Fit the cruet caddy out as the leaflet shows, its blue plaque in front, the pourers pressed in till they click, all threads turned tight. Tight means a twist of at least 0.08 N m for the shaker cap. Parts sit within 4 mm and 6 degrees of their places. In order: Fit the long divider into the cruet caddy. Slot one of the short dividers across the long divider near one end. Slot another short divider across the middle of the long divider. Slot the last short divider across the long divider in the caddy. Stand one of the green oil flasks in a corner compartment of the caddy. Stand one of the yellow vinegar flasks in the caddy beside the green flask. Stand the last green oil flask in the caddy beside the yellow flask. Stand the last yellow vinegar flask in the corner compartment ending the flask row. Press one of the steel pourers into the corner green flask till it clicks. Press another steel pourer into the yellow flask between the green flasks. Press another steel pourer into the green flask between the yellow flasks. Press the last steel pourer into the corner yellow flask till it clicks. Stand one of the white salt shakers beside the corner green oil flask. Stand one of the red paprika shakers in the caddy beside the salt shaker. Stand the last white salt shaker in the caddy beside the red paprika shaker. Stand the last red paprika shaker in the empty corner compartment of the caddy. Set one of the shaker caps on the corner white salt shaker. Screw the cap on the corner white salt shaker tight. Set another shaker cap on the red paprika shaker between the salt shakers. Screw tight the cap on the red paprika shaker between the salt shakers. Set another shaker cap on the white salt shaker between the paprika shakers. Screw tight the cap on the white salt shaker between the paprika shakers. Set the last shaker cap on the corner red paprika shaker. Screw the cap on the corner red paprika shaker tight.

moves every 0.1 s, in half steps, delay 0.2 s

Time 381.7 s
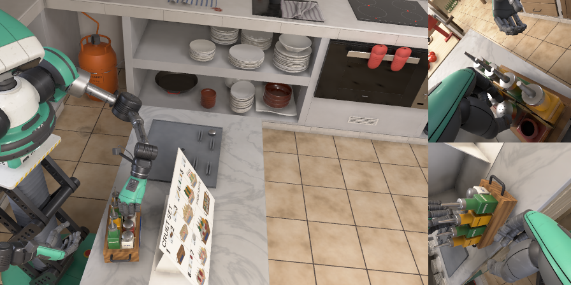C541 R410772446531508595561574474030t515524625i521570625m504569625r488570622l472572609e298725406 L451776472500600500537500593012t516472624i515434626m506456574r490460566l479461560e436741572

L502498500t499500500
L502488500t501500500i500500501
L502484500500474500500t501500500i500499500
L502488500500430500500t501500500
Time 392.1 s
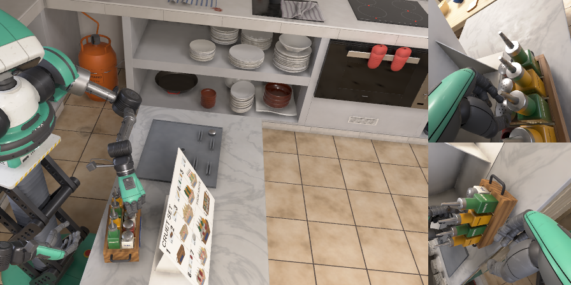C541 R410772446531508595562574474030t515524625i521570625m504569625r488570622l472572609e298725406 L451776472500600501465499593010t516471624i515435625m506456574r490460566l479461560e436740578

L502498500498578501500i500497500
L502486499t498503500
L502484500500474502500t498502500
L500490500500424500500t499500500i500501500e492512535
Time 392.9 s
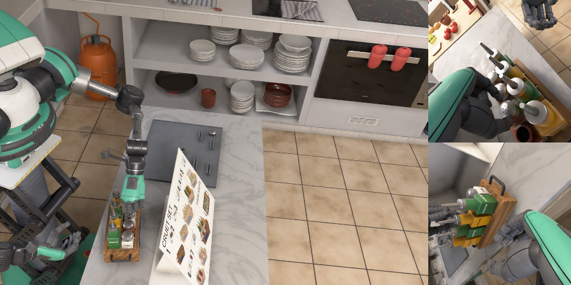C541 R410772446531508595561574474030t515524625i521570625m504569625r488570622l472572609e298725406 L452775473500600501495499600016t515475625i515432626m506456575r490460566l479461560e437738578

L500506498499410498500t500498500i500502500
L500518500t501494499i501506499m500500498r500500498l500500498
L500520502502522499500t500501500i500501500m500500499r499500500l500500499
L500512500502576499500t500502500m500500501
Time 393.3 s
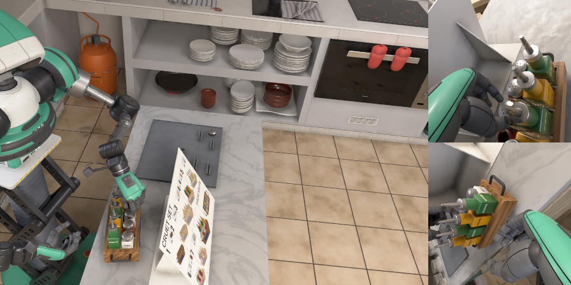C541 R410772446531508595561574474030t515524625i521570625m504569625r488570622l472572609e298725406 L452775472499600500427499568011t515471624i515434625m506456574r490460566l479461560e433746573

L501510502502610500500m500500501r500500501l500500501
L501508502500618502500
L501508502500618502500t499502501
L502508500500618502500
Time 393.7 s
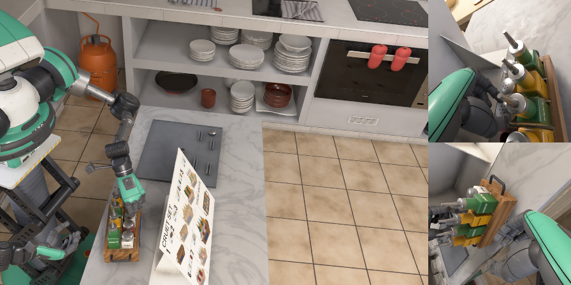C541 R410772446531508595562574474030t515524625i521570625m504569625r488570622l472572609e298725406 L451777472500600501457499590010t515471624i515435625m506456574r490460566l478461559e434743577

L502500500498594501500t499504500i499497500
L502490500498552501500t499504500
L502486500500494502500
L500488500500438500500t499500500i500499500
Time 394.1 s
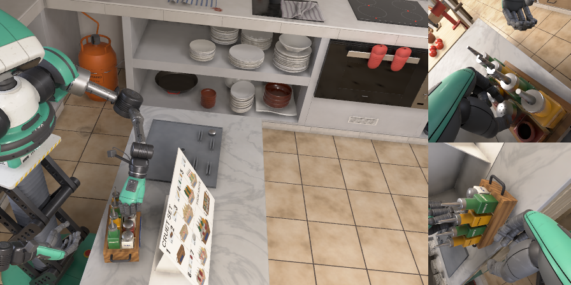C541 R410772446531508595561574474030t515524625i521570625m504569625r488570622l472572609e298725406 L451776472501600501530499595012t516473625i515434625m507456574r490460566l478461560e438738574

L500494502500400500500t500499500i500501500
L498498501498386500500t500498500
L498498500499382498500
L500498498500380498500t501494499i501504499m500500499r500500499l501500499
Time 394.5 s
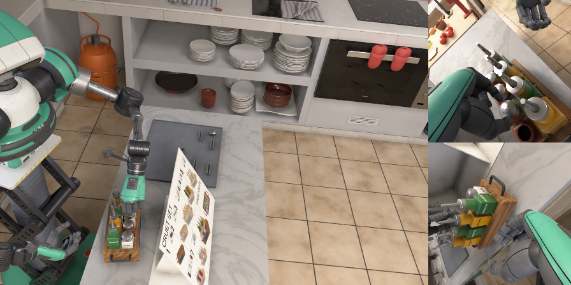C541 R410772446531508595561574474030t515524625i521570625m504569625r488570622l472572609e298725406 L452775473500600501501499600016t515475624i515432625m507456574r490460566l478461560e437738577

L501500496500396498500t500499500i500501500m499500500r499500500l501500500
L500512498500438498500t500497499i500503499r500500499
L500520500500494498500t501493498i501507498m500500498r500500498l500500498
L500518502502556500500t500501500i500499500m500500501r501500500l500500501
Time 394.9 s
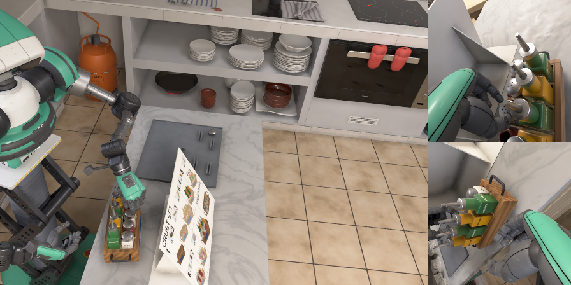C541 R410772446531508595561574474030t515524625i521570625m504569625r488570622l472572609e298725406 L452775473499600500430499572010t515471624i515435625m506456574r490460566l479461559e435743574

L500510502502600500500t500497500i500503500m501500500l500500499e514466543
L500508502500618500500t500495499i501505499m500500498r500500499l500500499
L501508502500618502500t500496499r499500497l500500498e520460511
L502510500500614502500m500500497l500499498e518472484
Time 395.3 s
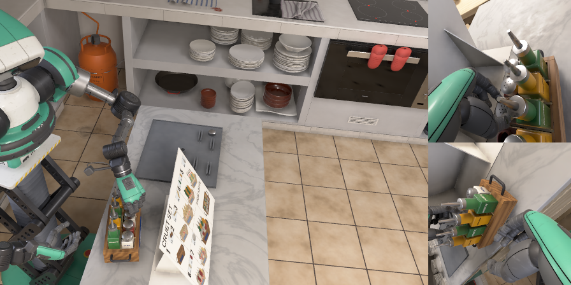C541 R410772446531508595562574474030t515524625i521570625m504569625r488570622l472572609e298725406 L451777472500600501450499587009t515470623i515435625m506456574r491460566l479461559e435742577

L502506500500606502500i500504499
L500496500498570501500t500498500i500501500m500500501r500500501l500500501
L502486500500524502500t499500500i500499500r501500502
L502486500500462502500
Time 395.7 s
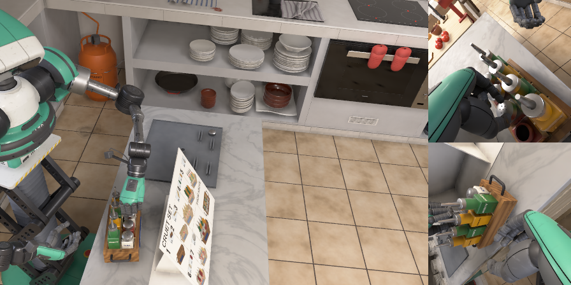C541 R410772446531508595561574474030t515524625i521570625m504569625r488570622l472572609e298725406 L452777472501600501524499597009t516470623i516436624m507456570r490460563l478460557e439735575

L500492500500416500500t500501500e487520536
L496498501500390500500t500502501i500499501m500500501r500500501l500500501e471550526
L498498500499380498500i499498501m500500502l501500502
L500496498499378498500t500499500i499500500r499500501l501500501
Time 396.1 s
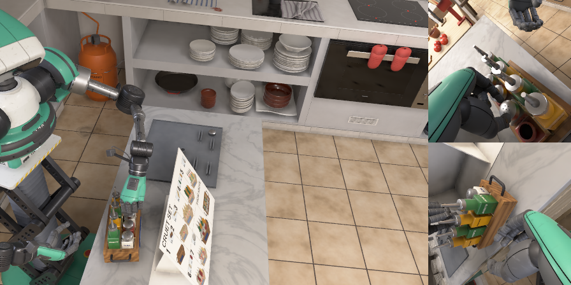C541 R410772446531508595561574474030t515524625i521570625m504569625r488570622l472572609e298725406 L452775473500600501510499600009t515470623i516435624m506456572r491460565l478461558e439736577

L501498496499382498500t500493499i500506499m500500499r499500499l500500499
L500508498500418498500t499500500i500501500m500500501r500500501l500500501
L500518500500468498500t500502501r500500501l500500501
L500518502502534499500t500504501
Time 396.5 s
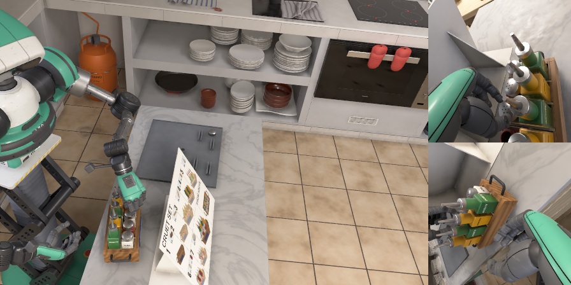C541 R410772446531508595561574474030t515524625i521570625m504569625r488570622l472572609e298725406 L452775473499600500435500576008t515470624i515435625m507456573r490460565l479461559e434745575

L500512502502586500500
L501510502502614500500t500502500
L501508502500618502500
L502508500500618502500
